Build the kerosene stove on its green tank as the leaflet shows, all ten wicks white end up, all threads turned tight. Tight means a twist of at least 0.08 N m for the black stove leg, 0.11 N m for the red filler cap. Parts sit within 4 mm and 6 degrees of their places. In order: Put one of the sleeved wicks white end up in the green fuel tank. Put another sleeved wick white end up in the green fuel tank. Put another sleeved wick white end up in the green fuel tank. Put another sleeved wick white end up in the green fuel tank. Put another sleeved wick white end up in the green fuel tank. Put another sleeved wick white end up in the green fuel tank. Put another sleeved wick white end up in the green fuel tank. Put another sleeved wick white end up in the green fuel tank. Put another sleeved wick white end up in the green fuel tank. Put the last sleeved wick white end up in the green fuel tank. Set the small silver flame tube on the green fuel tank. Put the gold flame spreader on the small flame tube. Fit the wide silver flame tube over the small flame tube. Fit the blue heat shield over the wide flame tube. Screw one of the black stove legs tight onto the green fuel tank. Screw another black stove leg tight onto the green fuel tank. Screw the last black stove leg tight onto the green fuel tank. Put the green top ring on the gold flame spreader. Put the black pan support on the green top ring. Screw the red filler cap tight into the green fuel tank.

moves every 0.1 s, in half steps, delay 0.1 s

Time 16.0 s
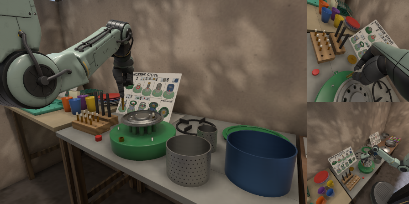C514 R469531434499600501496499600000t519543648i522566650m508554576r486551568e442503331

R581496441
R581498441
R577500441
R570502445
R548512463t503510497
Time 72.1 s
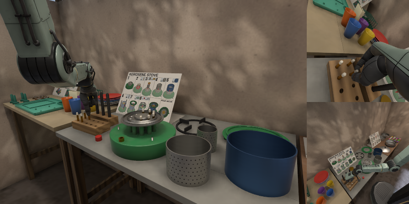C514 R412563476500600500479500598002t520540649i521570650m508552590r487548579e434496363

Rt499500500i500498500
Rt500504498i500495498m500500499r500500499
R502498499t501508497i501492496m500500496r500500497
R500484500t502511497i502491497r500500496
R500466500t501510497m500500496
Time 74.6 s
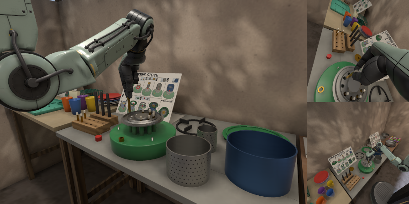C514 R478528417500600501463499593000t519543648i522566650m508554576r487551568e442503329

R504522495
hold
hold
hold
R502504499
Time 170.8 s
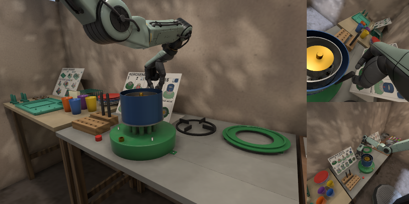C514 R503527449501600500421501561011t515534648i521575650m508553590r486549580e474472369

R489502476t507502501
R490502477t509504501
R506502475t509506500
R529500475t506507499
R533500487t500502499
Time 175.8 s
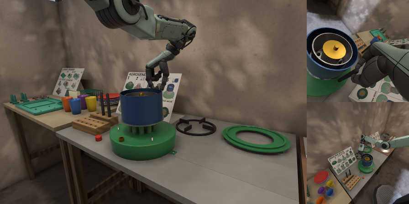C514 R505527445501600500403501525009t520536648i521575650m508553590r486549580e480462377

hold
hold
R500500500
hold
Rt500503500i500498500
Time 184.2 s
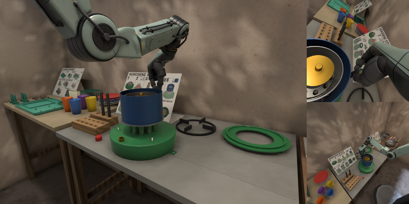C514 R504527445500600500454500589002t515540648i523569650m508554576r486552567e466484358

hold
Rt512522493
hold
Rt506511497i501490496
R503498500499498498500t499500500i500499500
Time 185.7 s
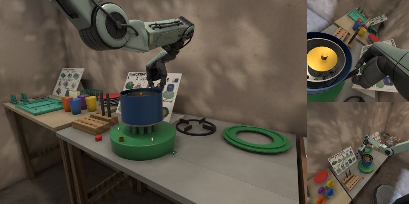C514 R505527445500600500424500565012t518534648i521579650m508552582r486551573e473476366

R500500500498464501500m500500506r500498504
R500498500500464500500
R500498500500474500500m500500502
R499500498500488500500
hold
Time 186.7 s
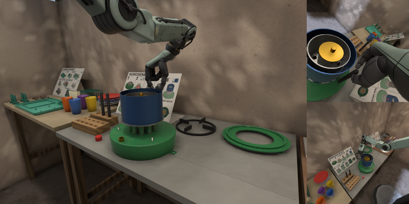C514 R504527445500600500407500537009t519536648i521576650m508552589r486548579e478466374

Rt500504500i501495500
Rt500499500i501495500
Ri501495500
Rt501508498i501493497m500500499r500500499
Rt501517495i502485494m500500496r500500497
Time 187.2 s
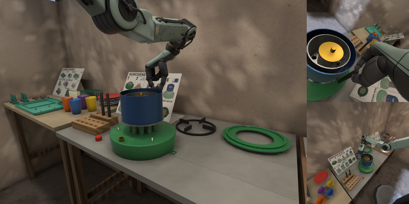C514 R504527445500600500407500537005t519537649i522571651m508552589r486548579e478466374

Rt502524492i503479490r500500496
Rm500500496
R502498499500508500500i504479492m500500496r500500497
R503496500500522500500m500500496r500500497
R503496500500530500500t503521493m500500496r500501497
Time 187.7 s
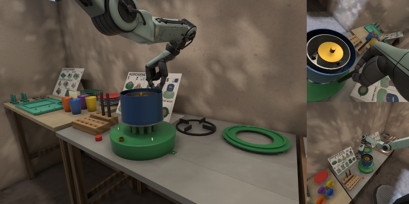C514 R505527445500600500409500542002t519540648i522570650m508552583r486548574e478467373

R502498499499532498500m500500496r500501497
R502498499499534498500
R503498500500534500500t505521493m500500497r500501497
R503498500500534500500
R503498500502534499500t507521493i502479491m500501498r500501498
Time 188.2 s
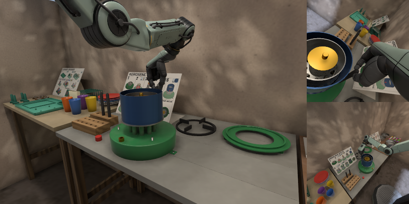C514 R505527445500600499426500568001t516541648i523569650m508552578r486550570e473475366

R503498500502534499500
R503498500502532499500t509521493i502480492m500501499r500502499
R506496501502534499500
R506496501500534500500t513521493r500501499
R506496501499526498500
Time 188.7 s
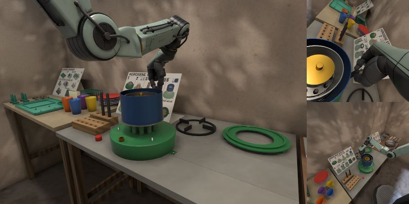C514 R504527445499600500451500587001t512541647i523569649m508554576r486552568e467483359

R506498501500514497500
Rt514521493i502481492
hold
Rt515522493
Rt507511497i502490497
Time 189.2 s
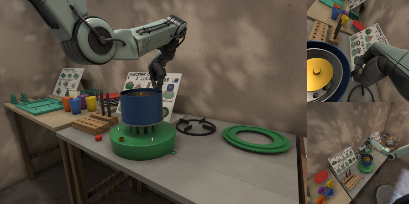C514 R505527445500600500459500591001t515541648i522569649m508554576r486552567e465485357

R499496496t497500500i501500500
Ri501500500
Rt498499500i500500499
R499498498i500499499
R500496500t500498499i500499499
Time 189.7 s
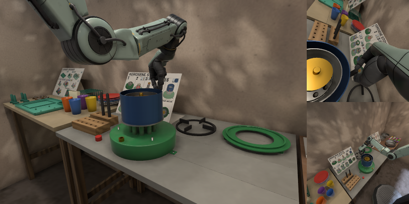C514 R505526445500600500460500592004t513540648i522572650m508554576r486552567e465485357

R500486500t500495500i499503500m500500501r500500501
R500472500t503491501i499510500m500500502r500498505
R491454505500502500500t505489501i498514500m500499508r500497508
R477434513500510500500t504491501m500499506r500497508
R454444526498516501500t503494500m499500507r500499506
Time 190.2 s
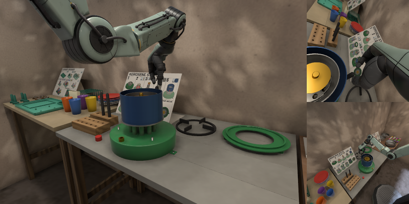C514 R504518446500600500461500592019t517529648i520583650m508553581r486549574e465485358

R429480539498520501500m499500507r500500504
R412512547500520500500m500500503r500500503
R409528549500520500500m500500503
R410530548500520500500m500500502
R413530548502520499500
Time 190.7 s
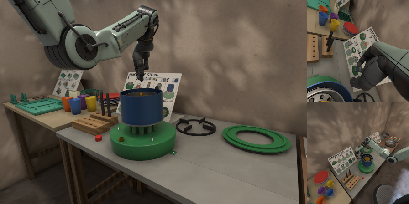C514 R483517457500600499479501598025t519525648i520587650m508552588r486548580e454488360

R412532547502520499500
R410532548503520500500
R410532548503520500500
R410532548500520500500
R413532548500520500500
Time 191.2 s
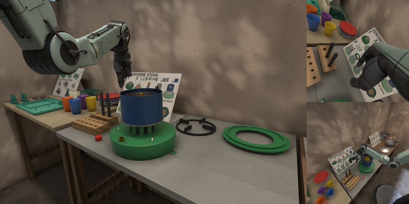C514 R461525469500600499497501600025t519525648i520587650m508552589r486548580e441491361

R415530547502520499500
R427526540502516499500
R448516528503510500500
R471508515503506500500
R491504505
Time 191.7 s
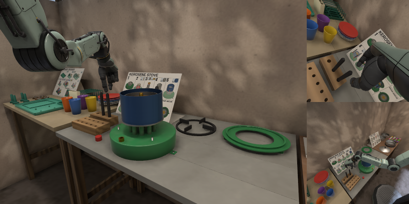C514 R439532481500600499513501599025t519525648i520587650m508552589r486548580e432489366

hold
hold
hold
R498524497t501503500i500498500
R496546495t501504500i500497500
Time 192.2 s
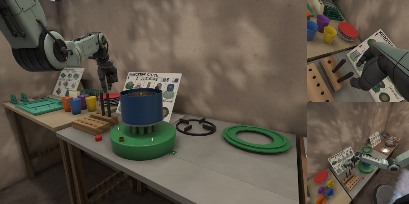C514 R439533482500600500514500599025t519525648i520587650m508552589r486548580e431489366

R498544497
R500526500t500503500i500497500
R500512500t500503500i500497500
Ri500497500
Rt500503500i500497500
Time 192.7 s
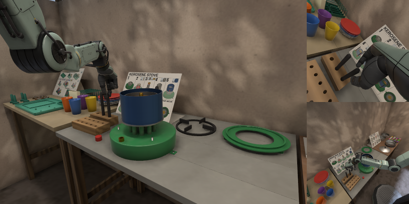C514 R438541481500600500514500599017t520531648i520582650m508552589r486548580e431489365

Rt500503500i500497500
Rt500503500i500497500
Rt500503500i500497500
Rt500503500i500497500
Rt499503500i500496500
Rt499503500
Rt499503500i500496500
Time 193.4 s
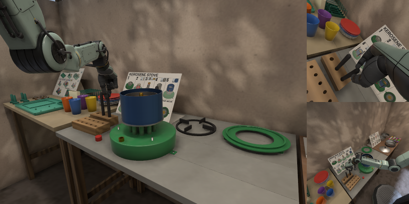C514 R438541481500600500514500599009t520536648i521577650m508552589r486548580e431490365

Rt500503500i500496500
R500498500t500503500i500496500
R500482500t500503500i500496500
R500464500i500497499
R499444496t501508497i501492497m500500497r500500497
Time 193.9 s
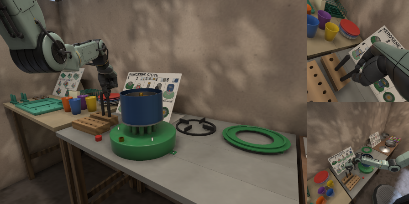C514 R438539481500600500514500599004t519539649i521573650m508552589r486548580e431489365

R497434487500502500500t502513495i502487495m500500496r500500496
R494442457500506500500t502514495
R489458422498512501500i502487496m500500496r500500497
R486466402497514500500m500500496r500500497
R485466397499516498500m500500496r500500497
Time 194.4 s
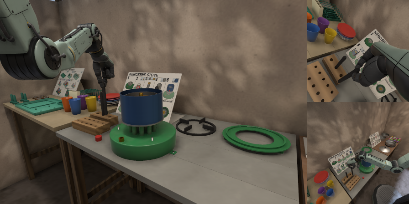C514 R437524469500600501520499598002t519541648i521571649m508553584r486548575e430493358

R491466395497518500500m500500496r500501497
R496468396497518500500m500500496r500501497
R504470395497520500500
R514474395496522501500m500500497r500501497
R523476397496524501500
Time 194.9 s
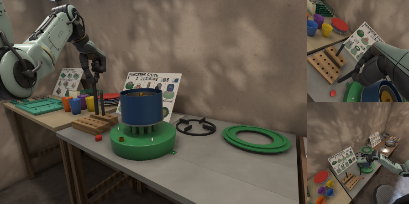C514 R435516443500600501535498594002t519541648i521571650m508553579r486549571e427500337

R532478398497526500500m500501498r500501498
R541480401497526500500
R551484403497528500500m500501499r500501499
R558486406497530500500
R563488409497528500500
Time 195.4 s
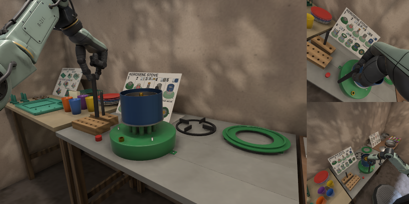C514 R445509416500600501557499582003t519541648i521571650m508554576r486551568e426503318

R569490417497528500500
R578490425497526500500
R586494442496520498500
R592498458496516498500
R598500481
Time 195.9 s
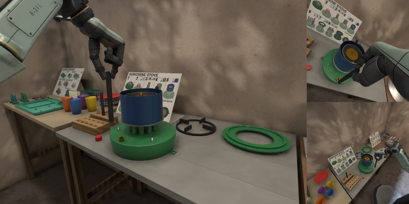C514 R467507393499600500576500566003t519541648i521571650m508554576r486551567e423503307

R601504505
R603510520500496497500
R602518529500494497500
R583536524499494498500
R552560515
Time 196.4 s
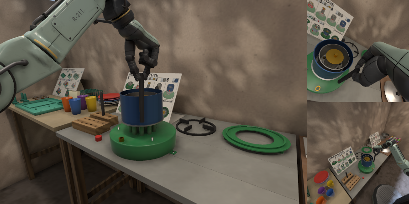C514 R494510397499600500575501566003t519541648i521571650m508554576r486551567e429503319

R523564507
R507550502502500496500
R500530500
R500514500
hold
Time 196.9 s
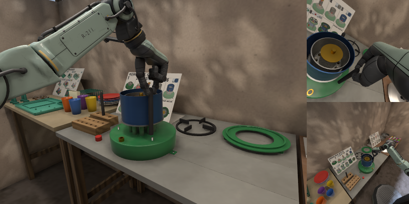C514 R499522398500600500574500567003t519541648i521571650m508554576r486551567e428503317

hold
hold
R501504502
R505508506
R505512503
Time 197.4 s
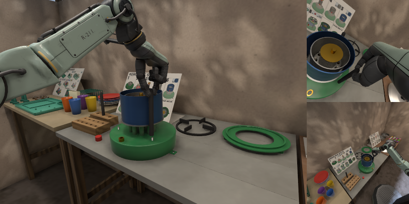C514 R499523398500600500574500567003t519541648i521571650m508554576r486551567e428503317

R503512500
R500512500
R500510500
R500506500
R500502500
